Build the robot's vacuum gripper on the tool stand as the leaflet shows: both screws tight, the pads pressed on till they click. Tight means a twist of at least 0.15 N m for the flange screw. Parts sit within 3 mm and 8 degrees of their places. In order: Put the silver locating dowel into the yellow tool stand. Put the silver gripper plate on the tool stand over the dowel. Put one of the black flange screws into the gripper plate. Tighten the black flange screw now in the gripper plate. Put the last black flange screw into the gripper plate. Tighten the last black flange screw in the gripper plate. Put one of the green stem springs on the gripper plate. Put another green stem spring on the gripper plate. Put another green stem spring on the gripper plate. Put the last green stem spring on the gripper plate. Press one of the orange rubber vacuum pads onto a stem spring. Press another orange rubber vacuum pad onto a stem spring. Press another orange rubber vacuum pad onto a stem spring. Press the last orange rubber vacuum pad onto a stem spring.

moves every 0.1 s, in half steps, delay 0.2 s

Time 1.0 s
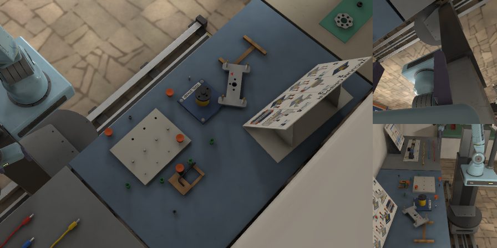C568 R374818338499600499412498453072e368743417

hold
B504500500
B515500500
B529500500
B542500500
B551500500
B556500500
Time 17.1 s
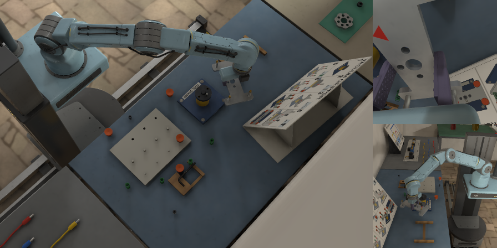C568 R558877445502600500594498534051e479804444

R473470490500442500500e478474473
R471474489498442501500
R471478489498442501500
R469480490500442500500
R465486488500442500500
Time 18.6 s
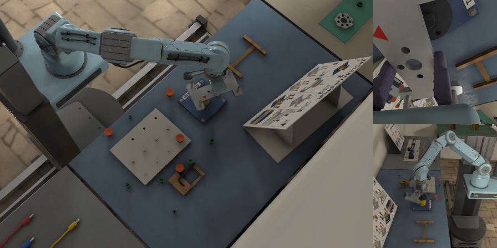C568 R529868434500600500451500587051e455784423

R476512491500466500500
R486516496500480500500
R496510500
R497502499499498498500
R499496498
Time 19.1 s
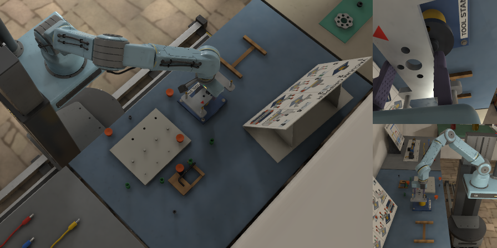C568 R524871432499600500428499570051e452784418

hold
hold
hold
R492498509
R483502519499498498500
R481506520
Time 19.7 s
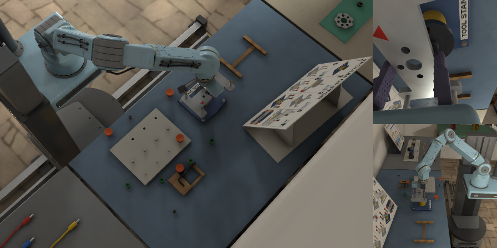C568 R524871432500600500428500570051e452784418

R487510514
R492512507
R497510502
R500504500
hold
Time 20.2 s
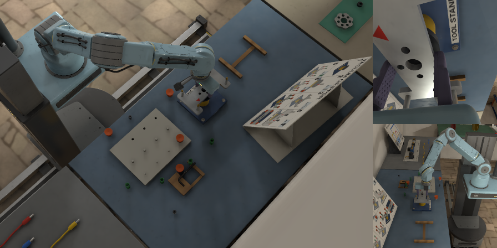C568 R520874436500600500428500569051e451783419

R500498500
hold
hold
hold
R500504500
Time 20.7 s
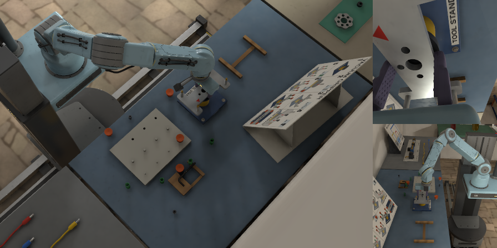C568 R520875436500600500428500569051e451783419

R500510500
R500512500
R500510500
R500506500
hold
hold
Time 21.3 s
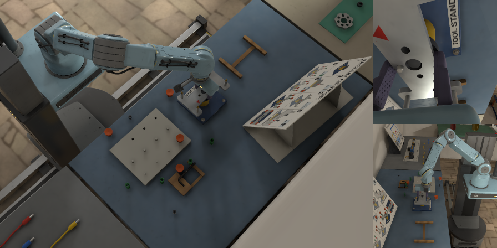C568 R520877436500600500428500569051e452784418

R500506500500500500510
hold
hold
hold
R500492500
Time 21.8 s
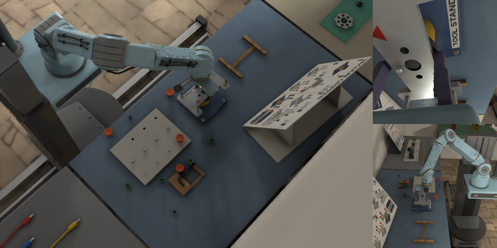C568 R520878436501600500428501569062e452784419

R497472502
R488452500501512502500e477474504
R475446493500534504500e470466508
R464460486498554508500e470464512
R453488483497572511500e476470511
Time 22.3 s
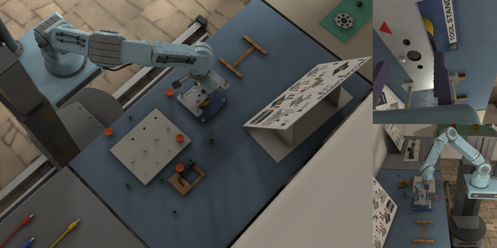C568 R518870436500600500433500574062e450781419

R448508481498580513497e481478506
R447512480498582513500e481482504
R445512481500582512492e479484503
R445512481501582511500e476486498
R445512481504582511496e474486494
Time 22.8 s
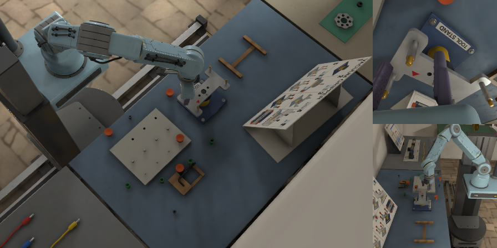C568 R505869431490600502498498600057e443774422

R443512482504582511500e472486491
R445512481506580510496
R445514481508582509500
R444514479509584508496
R445512481510582506500
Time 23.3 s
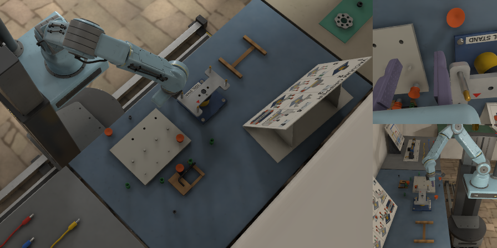C568 R489872426487598516569497572045e435769420

R445512481511580503496e452488484
R446512478511582503500e446488482
R449512479511582503495e449488488
R449512479512582500500e448488490
R450512478511580499496e444490490
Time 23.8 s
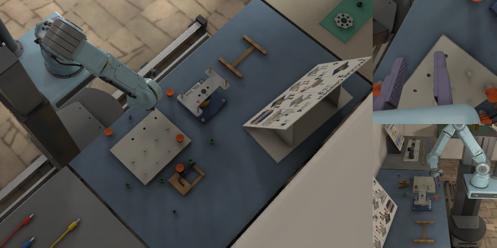C568 R473877420505595531600497492032e420765416

R452512477510582497500e440492488
R464510481507564496500e458492494
R483504491503528498500e491492508
R496502498500506500500e513492515
Re523492519
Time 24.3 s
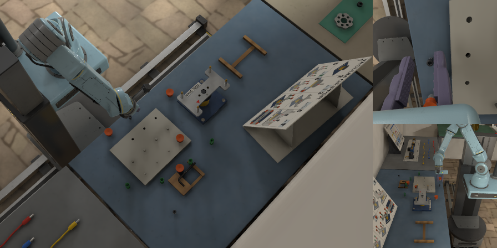C568 R463879415526592529577498437028e409763415

Re524492521
Re524494521
Re524494521
Re525494520
Re525496520
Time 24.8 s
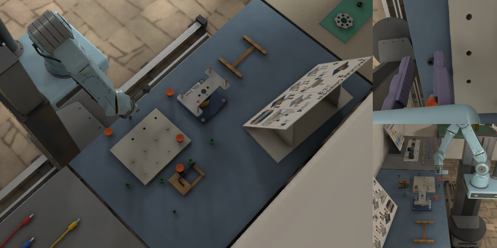C568 R462879415526592528577498437028e415761420

Re525496520
Re525498520
Re526498522
Re526500522
Re526500522
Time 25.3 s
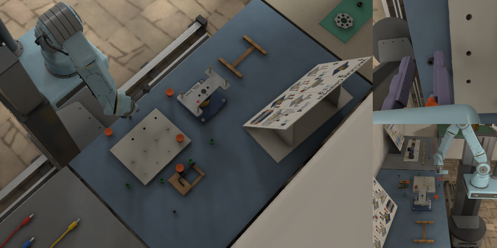C568 R462879415526592529578498437028e422760426

Re526500522
R490504494502522496500e510500510
R472508484506554494500e481498490
R462514478508568493500
R465518479506566494500
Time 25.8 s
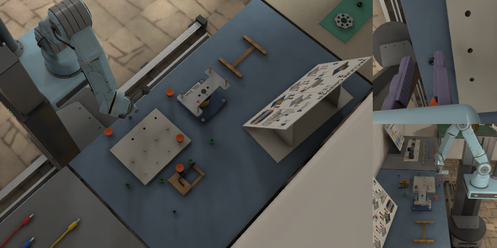C568 R461880414531591526569497428028e427759430

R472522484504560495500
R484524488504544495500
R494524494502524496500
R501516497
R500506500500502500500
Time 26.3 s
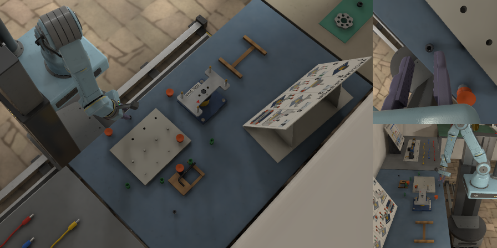C568 R454885409545588511524500403028e421761423

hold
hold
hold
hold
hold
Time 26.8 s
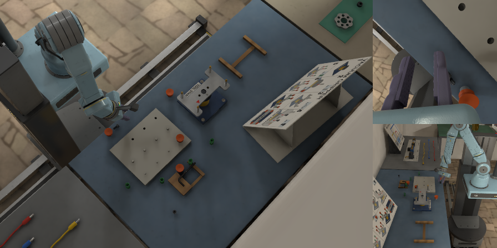C568 R454887409546588510522500402028e422762421

hold
R494502497497492515500
R487506494492484530500
R485506490488482535500
R484506488488482535500
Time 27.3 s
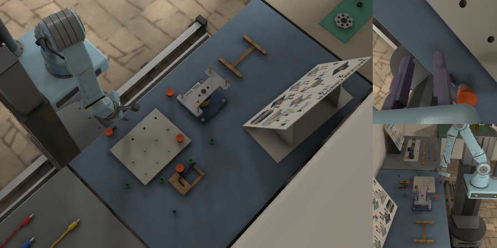C568 R452887409535593510528500404028e424761424

R484506488487480537500
R484508488485480538500e573510555
R483508487482478540500e572516558
R479506484478476542500e580524567
R484504484479480540500e580528567
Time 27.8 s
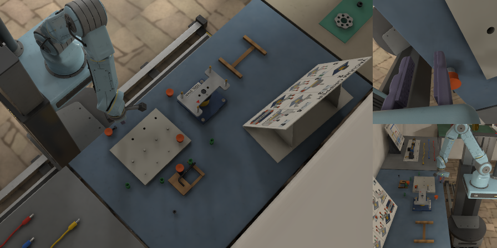C568 R448889405501600500546499411028e440763437

R488502486483484530500e569530560
R491502492489490520500e548524544
R495500496494496510500e525512523
hold
hold
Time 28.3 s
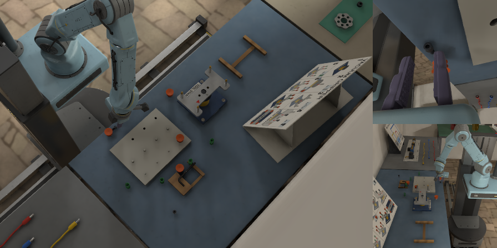C568 R445889402479597486557500418028e453769449

hold
R497508502500496500500
R494516501500492500500
R492524498500490500500
R491528496500492500500
R494526497
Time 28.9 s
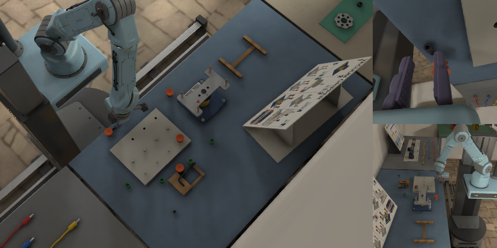C568 R444891402479597485559500419028e455770448

R496518498500498500472
R497510499
R497504502
hold
hold
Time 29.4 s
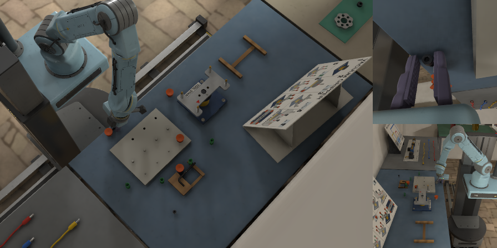C568 R443897401479596484563500422012e456773443

hold
R504478502
R507454505500496500500
R512434509503478498500
R516424512510458497500
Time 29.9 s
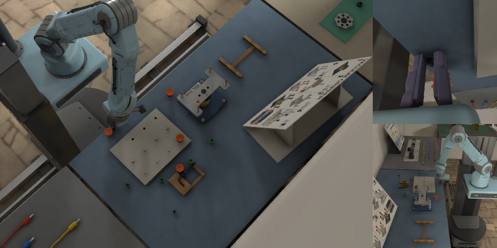C568 R443895402479597484563500422012e455772445

R514430508516440496500
R513444506519426496500
R512452505519420496500
R511454507519418496500
R515458510518418499500
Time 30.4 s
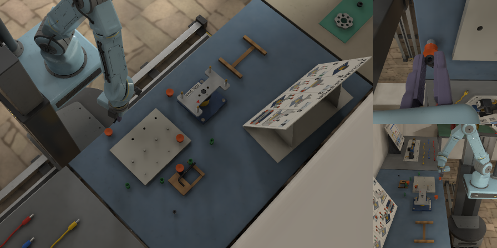C568 R447877404489599487590505457011e437757451

R524464514514420501500
R531470519513418502500
R537476520512418505500
R542480522510418506500
R546484524508418507500
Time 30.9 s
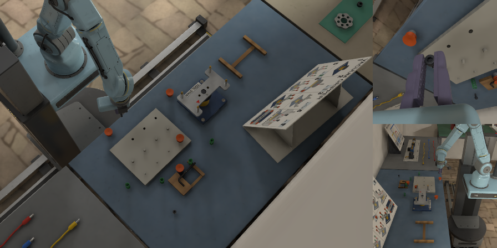C568 R453865408495600497591506541011e423751449

R550488527507418508500
R555492528504418507500
R559494531502418508500
R560494533500418509500
R564496532500418509500e527512499
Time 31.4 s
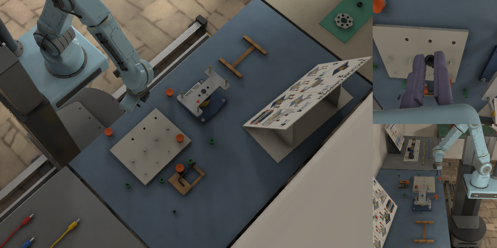C568 R465862415489599497541507591011e426752449

R564500532500420509500
R565502530498420508500
R564502532494418510500
R562500529492420509500
R561502527490420510500
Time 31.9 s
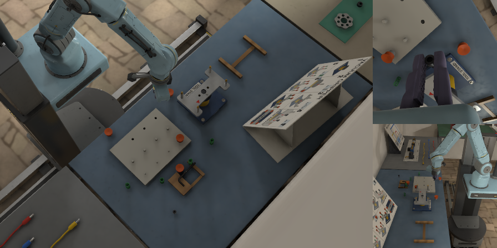C568 R483861423486598487464507593011e434755450

R559502526484418509500
R555504524479420507500
R549502518472424507500
R546504513466426505500
R535504510463434503500e516504539
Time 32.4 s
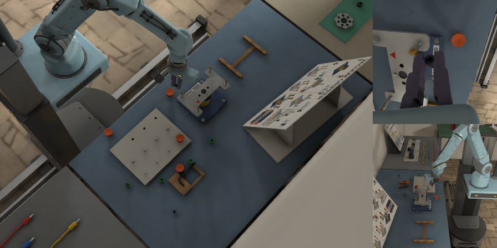C568 R499862431494594465409509540011e442759456

R525504504460444498500e510504542
R519504501459452493500
R513502499462460494500
R510502497464464493500
R510502497464464493500
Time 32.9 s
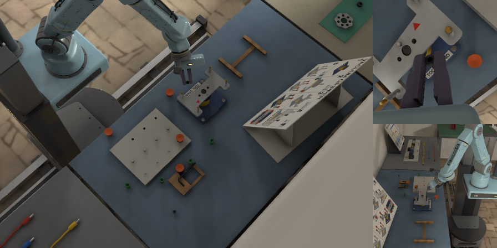C568 R509863433522576438403510478011e447761467

R511504496464464493500
R514506497464464493500e530524533
R516512496471470494500e535528529
R515520494484484496500
R510522490495494499500
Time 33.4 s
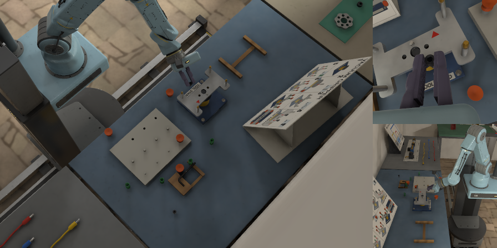C568 R512864433549551429417502445011e452765477

R506512494
hold
hold
R510502490
R521504481
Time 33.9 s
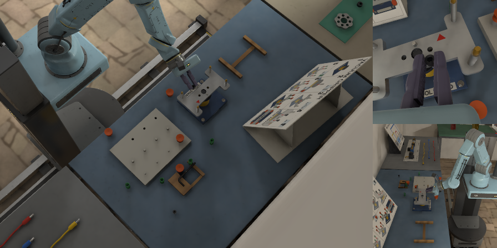C568 R514867431555545430421500438011e458769478

R526506476
R523508480
R516514488
R505518497
R500510500
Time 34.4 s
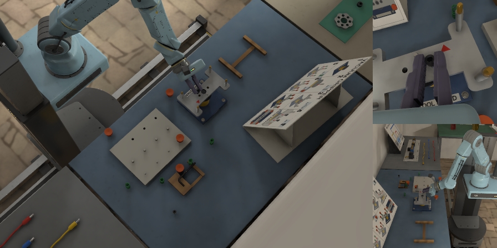C568 R520869427555545429421500438011e461772475

hold
hold
R501506502
R502504503
R500504504
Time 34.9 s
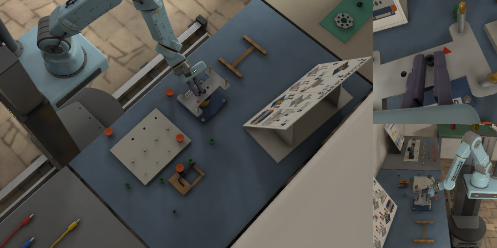C568 R520870426556544429421500438011e462773475

hold
R498504504
R497504502
hold
R497504499
hold
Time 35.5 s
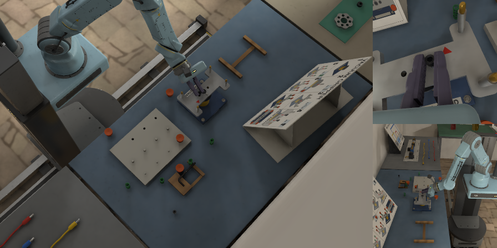C568 R520870426555544429421500438011e462773475

R499504498
R501504497
R503504498
hold
R502498503
R500498504
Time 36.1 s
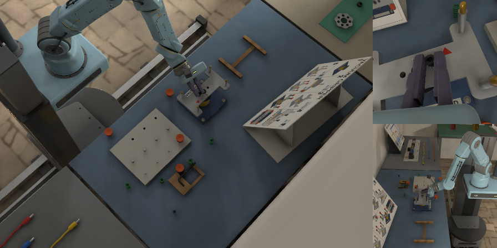C568 R520871426555545430421500438011e462773475

R500500504
R498504504
R497506502
R497506499
hold
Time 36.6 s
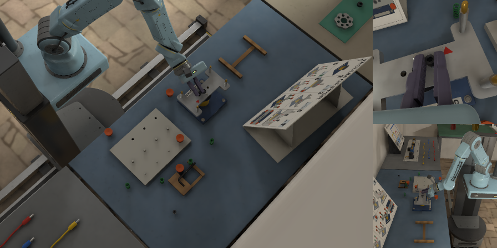C568 R520871426555544429421500438011e462773476

hold
hold
R500504500
R500508500
hold
hold
